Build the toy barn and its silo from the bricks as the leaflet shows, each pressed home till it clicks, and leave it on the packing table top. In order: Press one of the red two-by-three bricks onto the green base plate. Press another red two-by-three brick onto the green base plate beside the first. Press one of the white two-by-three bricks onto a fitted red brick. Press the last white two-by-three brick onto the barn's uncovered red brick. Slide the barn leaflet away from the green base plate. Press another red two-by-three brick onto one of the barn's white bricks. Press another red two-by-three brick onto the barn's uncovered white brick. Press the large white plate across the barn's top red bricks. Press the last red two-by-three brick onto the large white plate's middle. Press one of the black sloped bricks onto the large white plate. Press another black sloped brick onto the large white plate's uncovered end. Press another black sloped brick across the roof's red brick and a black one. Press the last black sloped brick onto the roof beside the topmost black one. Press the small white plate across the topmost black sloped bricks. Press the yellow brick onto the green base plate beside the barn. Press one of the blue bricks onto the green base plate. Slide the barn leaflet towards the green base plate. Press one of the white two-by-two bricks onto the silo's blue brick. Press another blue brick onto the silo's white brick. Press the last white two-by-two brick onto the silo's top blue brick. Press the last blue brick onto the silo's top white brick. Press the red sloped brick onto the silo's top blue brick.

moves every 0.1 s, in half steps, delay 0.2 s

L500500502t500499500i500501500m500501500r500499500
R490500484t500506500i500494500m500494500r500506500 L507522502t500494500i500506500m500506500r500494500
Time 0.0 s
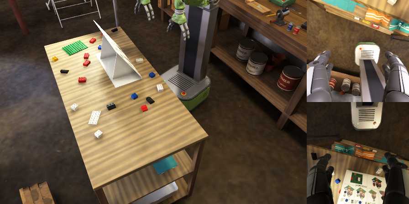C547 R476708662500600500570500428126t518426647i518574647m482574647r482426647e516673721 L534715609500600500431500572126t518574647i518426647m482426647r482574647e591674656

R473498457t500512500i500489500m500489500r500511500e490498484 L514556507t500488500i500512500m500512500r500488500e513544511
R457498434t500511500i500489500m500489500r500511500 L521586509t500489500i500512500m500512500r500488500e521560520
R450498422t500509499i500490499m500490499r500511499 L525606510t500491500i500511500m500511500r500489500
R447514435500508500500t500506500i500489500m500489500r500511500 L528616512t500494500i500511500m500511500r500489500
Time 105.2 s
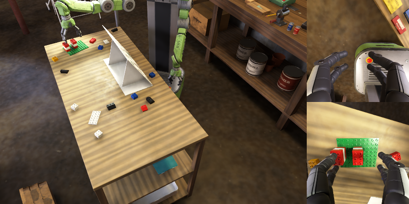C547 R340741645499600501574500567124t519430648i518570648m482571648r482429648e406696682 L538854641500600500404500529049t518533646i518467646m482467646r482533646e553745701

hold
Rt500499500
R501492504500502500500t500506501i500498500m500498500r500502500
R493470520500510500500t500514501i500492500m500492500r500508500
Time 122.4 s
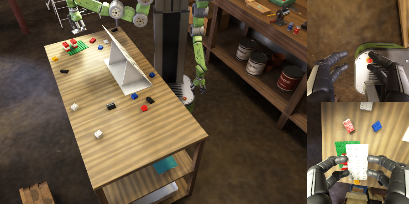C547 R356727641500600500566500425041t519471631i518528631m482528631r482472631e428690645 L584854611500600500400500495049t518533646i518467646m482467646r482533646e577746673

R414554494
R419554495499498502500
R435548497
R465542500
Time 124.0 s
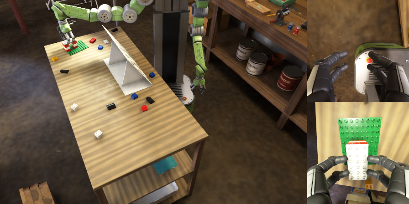C547 R334747639500600500566500425041t519471631i518528631m482528631r482472631e410695644 L584854611500600500400500495049t518533646i518467646m482467646r482533646e577746673

R502514501
R502522501
R502532501
R502540500
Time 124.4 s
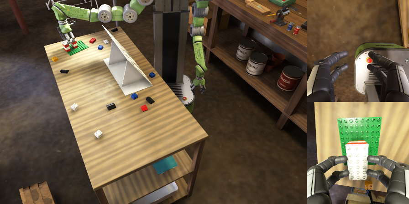C547 R334748639499600499566500425041t519471631i518528630m482528630r482472630e410696644 L584854611500600500400500494049t518533646i518467646m482467646r482533646e577746673

R502548500t500500501m500496499r500504499
R502546500
R502542501
R502530501501500496500i500495500
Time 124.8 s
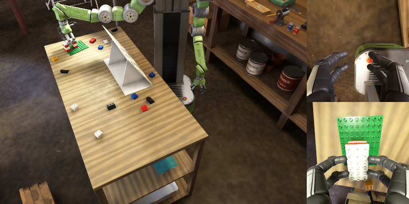C547 R334749639498600499566501425043t519470632i518529628m482528628r482471627e410697644 L584854611499600500400499495049t518533646i518467646m482467646r482533646e577746673

R502512501
R502484500t500502500m500494499r500508499
R504478501t500503500i500493498m500492498r500509498
R504480501t500504499r500510497
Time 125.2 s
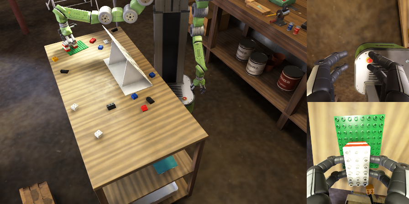C547 R334752639500600499566500425044t519469632i518529630m482529629r482470630e411698644 L583854611500600500400500495049t518533646i518467646m482467646r482533646e577746673

Rt500505499i500492498m500491498r500511497
Ri500491497m500490497r500512496
Rt500505499i500490497m500489497
Rt500506498m500488496r500513495
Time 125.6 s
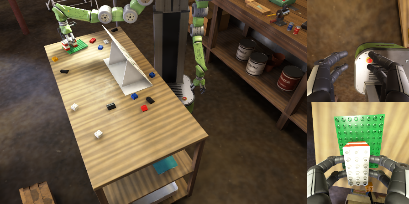C547 R334750639499600499566500425043t519469633i518528630m482529630r482470630e411697644 L584854611500600500400500494049t518533646i518467646m482467646r482533646e577746673

Ri500489496r500514495
Rt500507498i500488496m500487495r500515494
R502502501t500508498m500486495r500516494
R502510501t500508497i500487495m500485494r500517493
R502516500
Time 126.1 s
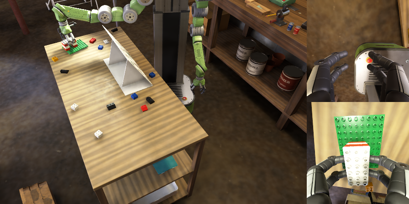C547 R334750639499600499566500425042t519470633i518528630m482528629r482470630e411697644 L584854611500600500400500495049t518533646i518467646m482467646r482533646e577746673

R502516500t500509497i500485494m500484493r500518492
R502508500
Rt500510497i500483494m500482493r500519492
Rm500481492r500520491
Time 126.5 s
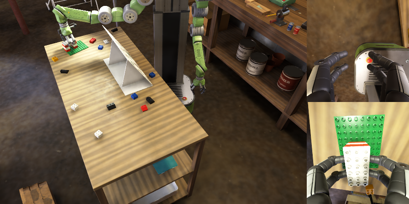C547 R334753639499600499566500425042t519470632i518528630m482528629r482471629e411699644 L584854611500600500400500495049t518533646i518467646m482467646r482533646e577746673

Rt500511497i500482493r500521491
Rt500512496i500481493m500480491r500522490
R502506501498500500500
R504506501497500503500t500513496i500480492m500478490r500523489
R504512501
R504522501
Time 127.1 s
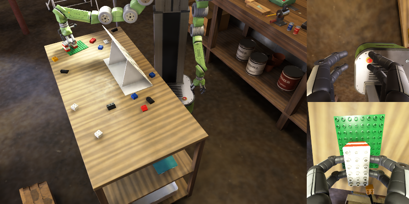C547 R334753639498600499566500425041t519470632i518528630m482528629r482471629e411699644 L584854611500600500400500495049t518533646i518467646m482467646r482533646e577746673

R502530501
R502538501t500514495i500478490m500478491r500523491
R504546501
R504554501
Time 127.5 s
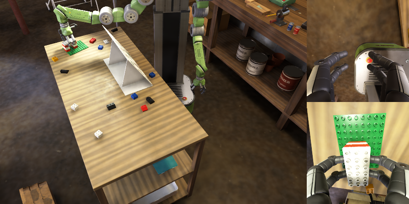C547 R334753639496600498566501425041t519470631i518528629m482528628r482471628e411700644 L584854611500600500400500494049t518533646i518467646m482467646r482533646e577746673

R504556501
R504554501
R504544501i500479493m500478493
R504530501
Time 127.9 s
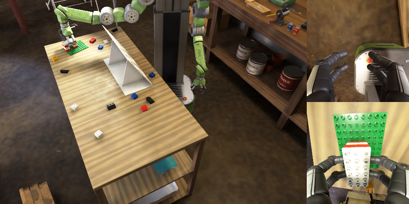C547 R334753639495600498566502425042t519470631i518528627m482528627r482471628e412701644 L584855611499600500400499494049t518533646i518467646m482467646r482533646e577746673

R504518501
R504506501
R504504501
hold
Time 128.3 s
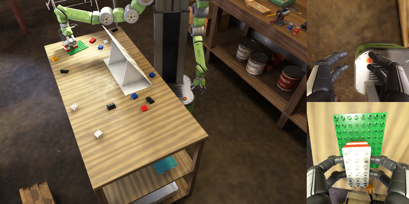C547 R334753639497600498566500425041t519470631i518528628m482528628r482471628e412700644 L584854611500600500400500495049t518533646i518467646m482467646r482533646e577746673

hold
R504502501t500508498i500486496m500486496r500514496
R504500501t500501500i500497500m500497500r500503500
R502500501t500499500i500501500m500501500r500500501
Rt500499500m500501500r500499500
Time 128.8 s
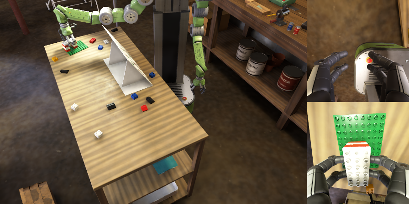C547 R334753639497600498566500425043t519469632i518529630m482529629r482470629e412700644 L583854611500600500400500495049t518533646i518467646m482467646r482533646e577746673

Rt500498499i500501500m500501500r500499501
R504496501t500498501i500502502m500502502r500498503
R504476501t500494506i500507509m500507510r500494510
R502454500t500494507i500508509m500508510r500492511
R502444500t499496505i500505506m500505506r500496506
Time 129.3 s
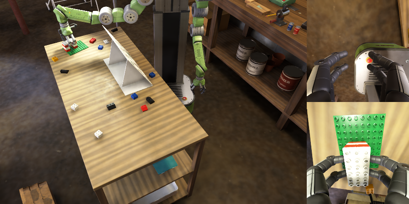C547 R334752639498600498566500425048t519467632i518531631m482532631r482467631e412699645 L583854611500600500400500495049t518533646i518467646m482467646r482533646e577746673

R502448500t499498502r500499501
R502468501
Rr500500499
Rt500501499
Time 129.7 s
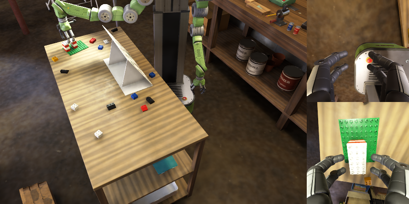C547 R334741639497600498566500425060t518462639i518538638m482538639r482462639e411694644 L584854611500600500400500495049t518533646i518467646m482467646r482533646e577746673

hold
R502498500t501500500
Rt500495503i500505503m500505503r500495503
Rt500483508i500516508m500516508r500484508
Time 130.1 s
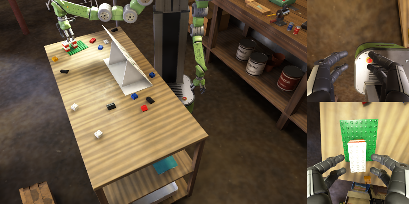C547 R334741639498600498566500425060t519462639i518538638m482538639r482462639e411694644 L584854611500600500400500495049t518533646i518467646m482467646r482533646e577746673

Rt500472508i500527508m500527508r500473508
Rt500472505i500525506m500525506r500475506
Ri500520501m500520501r500480501
Rt500491499r500490499
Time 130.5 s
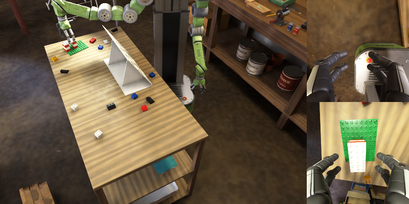C547 R334741639498600498566500425112t519435647i518563647m482564647r482436648e411694644 L584854611500600500400500495049t518533646i518467646m482467646r482533646e577746673

Ri500505499
hold
hold
R502498501500528500500t500509500i500496500m500496500r500504500
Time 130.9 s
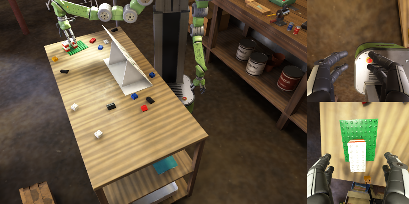C547 R334741639498600498566500425126t519426646i518574647m482574647r482427647e411694644 L584854611500600500400500495049t518533646i518467646m482467646r482533646e577746673

R502498501500556498500t500513500i500490500m500490500r500510500
R500498500500568498500t500512500i500488500m500489500r500512500
R500498500500570498500t500508500i500489500m500490499r500511500e494502499
R502498500500570498500t500506500i500489500m500490499r500511500
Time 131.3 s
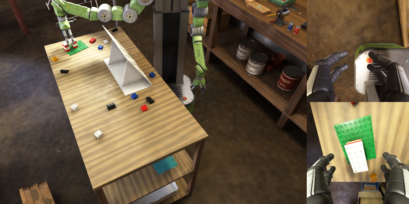C547 R334741639498600498537499407111t519438647i518564647m482565647r482436647e410695644 L584854611500600500400500495049t518533646i518467646m482467646r482533646e577746673

R502498501500570498500t500505500i500489500m500490500r500511500
R500498502500570498500t500505500i500489500m500489500r500511500
R500498502500570500500t500506500i500489500m500488500r500511500
R502498500500570500500t500507500i500489500m500489500r500511500
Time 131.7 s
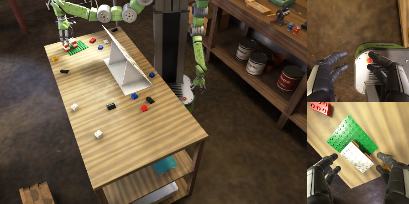C547 R333741639499600499478499402088t519446647i518550647m482551647r482450647e409696644 L584854611500600500400500495049t518533646i518467646m482467646r482533646e577746673

R502498500500568498500t500508500i500489500m500488500r500511500
R500496500500566498500t500508500i500488500m500488500r500512500
R500498502502558500500t500508500i500495500m500490500r500505500
R502498501500536500500t500508500i500495500m500495500r500505500
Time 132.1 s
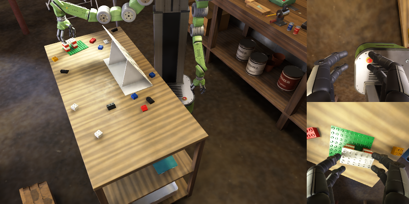C547 R333741639500600499437499422068t519454647i518538647m482539647r482462647e408698644 L584854611500600500400500495049t518533646i518467646m482467646r482533646e577746673

R502498501t500510500i500496500m500497500r500504500
R502504501t500503500i500494499m500494499r500507499
R502510501t500512498i500479495m500480495r500521495
R502512500t500504500i500499500m500499500r500501500
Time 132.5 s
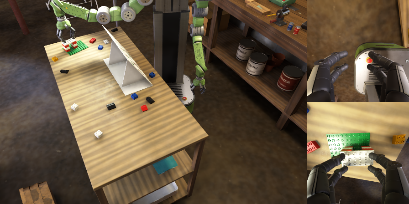C547 R333742639500600500426499433051t519464647i518531646m482531646r482469646e408699644 L584854611500600500400500495049t518533646i518467646m482467646r482533646e577746673

R502512500t500510498i500492498m500493498r500508498
R502516500t500498501i500510502m500510502r500489502
R504526501i500508502m500508502r500488503
R504534501i500510502m500510502r500485503
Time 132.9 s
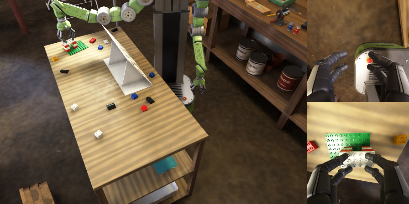C547 R333743639499600499426499433037t519471646i518524645m482524645r482478644e408700644 L584854611500600500400500494049t518533646i518467646m482467646r482533646e577746673

R504544501t500496502i500510502m500509502r500483503
R504554501t500495502i500511502m500510502r500481503
R504560501i500513503m500511502r500480503
R504562501t500495501i500514503m500503500r500478503
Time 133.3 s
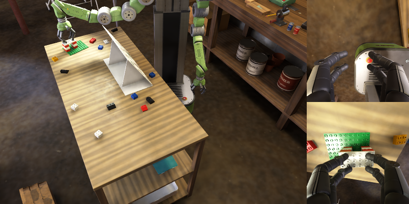C547 R333743639497600499426497433039t519470646i518526645m482531647r482477644e408700644 L584854611499600500400499495049t518533646i518467646m482467646r482533646e577746673

R504560501t500494502i500515504r500476504
R504548501i500517504m500503501r500474504
R504532501t500494503i500518504m500504501r500473504
R504512501t500494502i500519504r500471503
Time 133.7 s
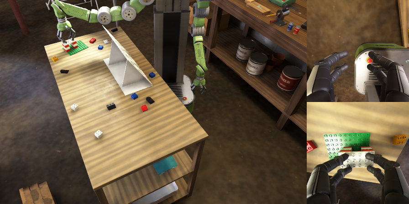C547 R333743639498600499426498433040t519470646i518526644m482531646r482476644e407700644 L584855611499600500400499494049t518533646i518467646m482467646r482533646e577746673

R505492503t499494502i500512502r500470503
R507476502m500504501r500474502
R504464501t500500499i500505500m500501500r500492500
R504470501t500503499i500494499m500498500r500514500
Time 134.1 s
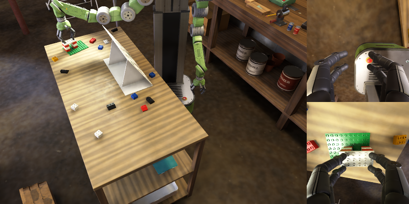C547 R333740639500600500426500433061t518464648i518541648m482535647r482448648e408698644 L583854611500600500400500495049t518533646i518467646m482467646r482533646e577746673

Rt501504499i500491498m500497499r500519499
Rr500515499
Rr500508499
R505498503500504500500t500503500i500497500m500497500r500502500
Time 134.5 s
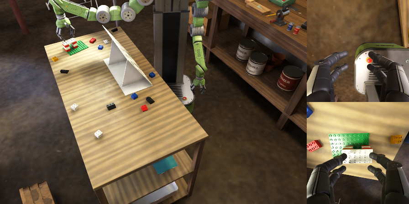C547 R334737639499600499426499433050t519467647i518534647m482533647r482464647e408697644 L584854611500600500400500494049t518533646i518467646m482467646r482533646e577746673

R525498517500520500500t500501500i500499500m500499500r500501500e518506508 Le500500502
R549500531500540500500t500506499i500492499m500492499r500508499e541514515 Le500502500
R571500544500558500500t500501500i500498500m500499500r500503500e559518521 Le500502500
R581500554500568498500e570516524 Le500502500
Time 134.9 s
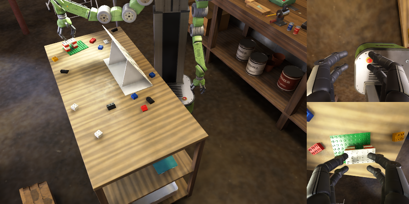C547 R340738644499600500413499450041t519471647i518529646m482528646r482470646e412698646 L583854611500600500400500495049t518533646i518467646m482467646r482533646e577746673

R584502558500572498500e574510525 Le500502500
R584502558500572498500e576504523 Le500502500
R584504556500572498500i500501500e575502519 Le500500502
R581510554501570498500e570506516
